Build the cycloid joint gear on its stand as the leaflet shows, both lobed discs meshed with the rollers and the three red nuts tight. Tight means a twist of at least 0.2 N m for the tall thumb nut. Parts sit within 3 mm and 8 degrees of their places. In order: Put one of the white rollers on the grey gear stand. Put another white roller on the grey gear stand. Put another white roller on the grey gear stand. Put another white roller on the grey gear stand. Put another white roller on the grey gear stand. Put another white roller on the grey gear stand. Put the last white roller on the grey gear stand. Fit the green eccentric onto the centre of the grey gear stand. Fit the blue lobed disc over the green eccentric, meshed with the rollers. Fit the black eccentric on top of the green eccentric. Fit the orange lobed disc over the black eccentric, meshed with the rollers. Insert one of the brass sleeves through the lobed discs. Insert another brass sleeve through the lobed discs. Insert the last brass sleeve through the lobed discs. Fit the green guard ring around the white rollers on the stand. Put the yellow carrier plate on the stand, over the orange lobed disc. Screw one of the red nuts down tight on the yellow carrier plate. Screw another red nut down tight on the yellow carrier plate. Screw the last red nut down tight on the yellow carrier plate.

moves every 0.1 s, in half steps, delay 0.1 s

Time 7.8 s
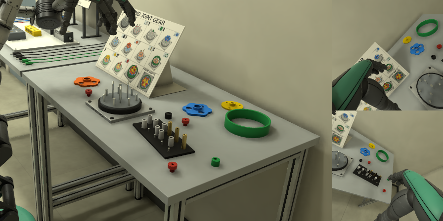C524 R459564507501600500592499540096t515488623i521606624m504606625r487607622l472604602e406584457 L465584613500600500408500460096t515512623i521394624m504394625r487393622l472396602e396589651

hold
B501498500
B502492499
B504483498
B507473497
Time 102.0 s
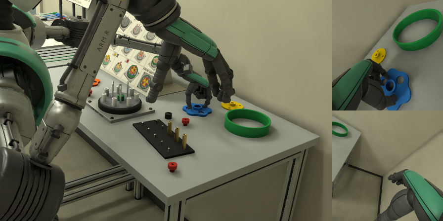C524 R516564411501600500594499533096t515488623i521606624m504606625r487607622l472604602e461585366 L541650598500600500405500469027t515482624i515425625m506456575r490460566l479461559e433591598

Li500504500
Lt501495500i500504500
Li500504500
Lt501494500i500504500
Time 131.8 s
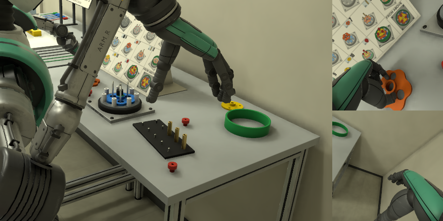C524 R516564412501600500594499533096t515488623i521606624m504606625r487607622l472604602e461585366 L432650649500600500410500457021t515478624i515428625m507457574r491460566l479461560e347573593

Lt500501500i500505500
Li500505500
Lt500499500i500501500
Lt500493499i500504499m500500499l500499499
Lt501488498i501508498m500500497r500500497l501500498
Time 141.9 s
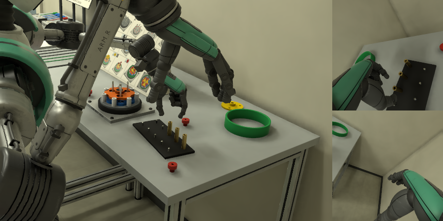C524 R516565411501600500594499533096t515488623i521606624m504606625r487607622l472604602e461585366 L516638543500600500401500516024t515480624i515427625m506457574r490460566l478461560e426596601

L500538502t500496500i500504500
L500520500t500497500i500503500
Lt500497500
Lt500497500
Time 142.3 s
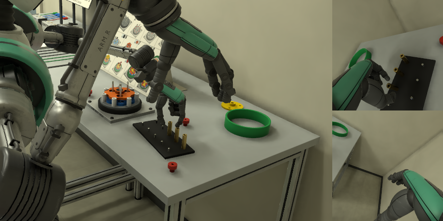C524 R516565412501600500594499533096t515488623i521606624m504606625r487607622l472604602e461585366 L516643543500600500401500516016t515476624i516433625m506457574r490460566l478461560e425598601

Lt500500501
Lt500496499i500505499m500500498r500500498l501500499
Lt500496500i500504500m500499500r500500499l501500500
Lt500495500
Li500503501m500500501r500500501
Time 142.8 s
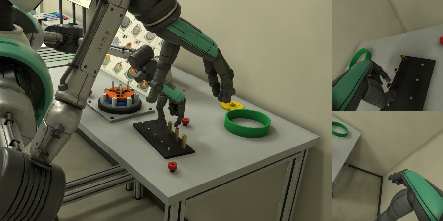C524 R516565412501600500594499533096t515488623i521606624m504606625r487607622l472604602e461585366 L516643543500600500401500516010t515471624i516436625m506456574r490460565l479461560e425598601

Lt500496500i500504500
Lt500496500i500505500
Lt500495500i501506500
Lt500496500
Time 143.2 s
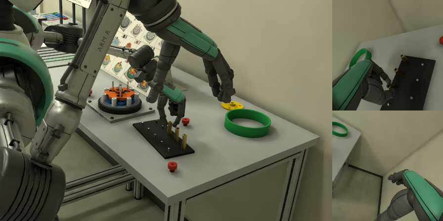C524 R516564412501600500594499533096t515488623i521606624m504606625r487607622l472604602e461585366 L516643543500600500401500516004t515467625i516441626m506456574r490460566l479461560e425598601

Lt500499500i500502500
Lt500495498i500505498m500500499r500500499l500500499
Lt501491497i501509496m500500497r500500497l500500497
Lt501488496i502511495
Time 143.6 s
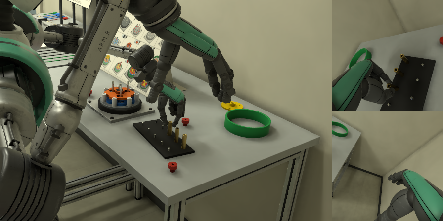C524 R516565412501600500594499533096t515488623i521606624m504606625r487607622l472604602e461585366 L516643543500600500401500516002t515466624i516443625m506456573r490460565l479461559e425598601

Li502510496m500500497r500500497l501500497
Li502510497m500500497r500500497l501499497
Lm500500497r500500497
Lm500500497r500500497l500500498
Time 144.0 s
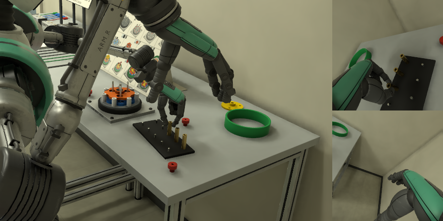C524 R516564412501600500594499533096t515488623i521606624m504606625r487607622l472604602e461585366 L516643543500600500401500516001t515465624i517443625m506456569r490460561l479460555e425598601

L500496500i501511496m500500497r500500497l500500498
L498478500
L493458505m500500497r500499498l500499498
L472446525500502500500
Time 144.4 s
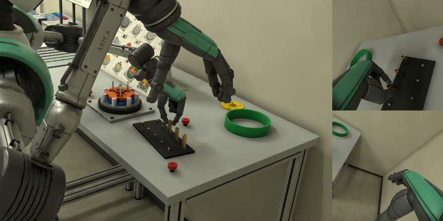C524 R516565412501600500594499533096t515488623i521606624m504606625r487607622l472604602e461585366 L515639544500600500401500516001t515466624i516443625m506456566r490460558l479460553e425597602

L449444547500504500500
L432448566500506500500m500499498r499499499l500499499
L423454573500506502500
L419460576500506502500
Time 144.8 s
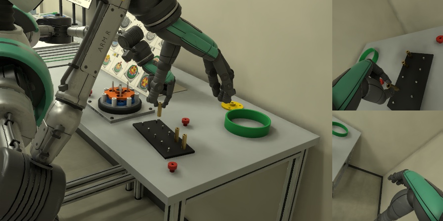C524 R516564412501600500594499533096t515488623i521606624m504606625r487607622l472604602e461585366 L503629555501600500402501519002t515466624i516443625m506455564r490459557l478459551e410591608

L421460574500506502500m500500499r500499499
L421462574500508502500
L421462574500508502500
L421462575498506502500
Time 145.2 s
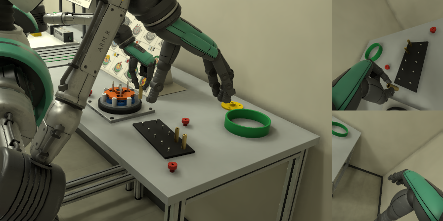C524 R516565412500600500594499533096t515488623i521606624m504606625r487607622l472604602e461585366 L487621569500600501403500524002t515466624i516443625m507455563r490458556l478458551e387583610

L423464573498506500500
L435478561
L451492546500504500500
L472506527
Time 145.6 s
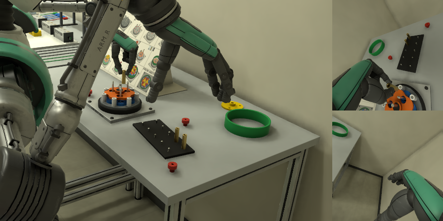C524 R516564412501600500594499533096t515488623i521606624m504606625r487607622l472604602e461585366 L473616581501600500404501527002t515466624i516443625m507455563r490458556l478458551e368575605

L488514514500502502500
L497512505
L498506502
hold
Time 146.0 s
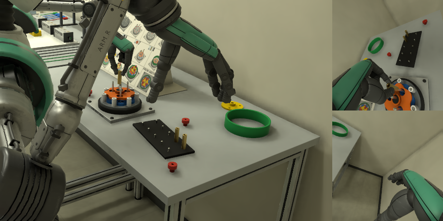C524 R516565412501600500594499533096t515488623i521606624m504606625r487607622l472604602e461585366 L471618583500600500404500528002t515466624i516443625m507455563r490458556l478458551e366575605

hold
L502504500498500498500
L505508503497500496500
L505512505
L505510503
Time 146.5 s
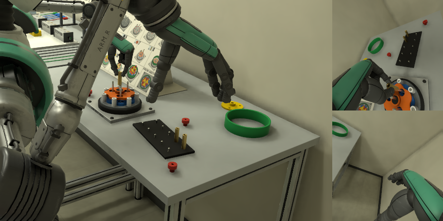C524 R516564412501600500594499533096t515488623i521606624m504606625r487607622l472604602e461585366 L472619584501600499404502528002t515466624i516443625m507455563r490458556l478458551e366574604

L502510500
L500508498
L498506498
hold
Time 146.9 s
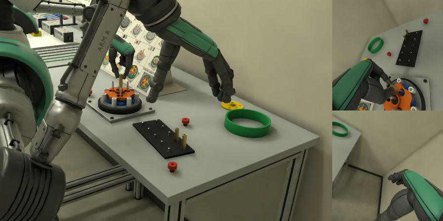C524 R516564412501600500594499533096t515488623i521606624m504606625r487607622l472604602e461585366 L472621584502600499404502528002t515466624i516443625m507455563r490458556l478458551e366575605

hold
hold
L500512502
L498524502e498508500
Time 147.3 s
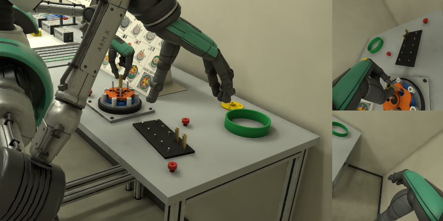C524 R516564412501600500594499533096t515488623i521606624m504606625r487607622l472604602e461585366 L472622584502600499404502528002t515466624i516443625m507455563r490458556l478458551e366575605

L498532502
L500530500
L500528500
L500524500
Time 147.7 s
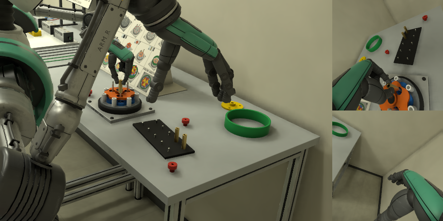C524 R516564412501600500594499533096t515488623i521606624m504606625r487607622l472604602e461585366 L472628584502600499404502528002t515466624i516443625m507455563r490458556l478458551e366576605

L500522498
L500522498
L502520498
L500520498
